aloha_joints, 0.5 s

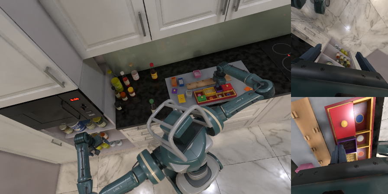R joints 38 122 -53 110 111 -73 -70, 252 -552 63, 0 0 -100, -89 45 0, 2. L joints 5 111 14 108 117 -101 23, 336 421 205, 0 0 -100, 0 100 0, 110. Torso joints 268. Base. Camera -152 150 1118, 55 -16 -82, -55 -81 -21
[0.092, 1.938, 0.250, 1.889, 2.035, -1.763, 0.394, 1.00, 0.660, 2.125, -0.928, 1.917, 1.930, -1.268, -1.220, 0.01, 0.268, 0.000, 0.000, 0.000]

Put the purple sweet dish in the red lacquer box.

[0.092, 1.938, 0.250, 1.889, 2.035, -1.763, 0.394, 1.00, 0.657, 2.118, -0.946, 1.922, 1.918, -1.246, -1.215, 0.00, 0.268, 0.000, 0.000, 0.000]
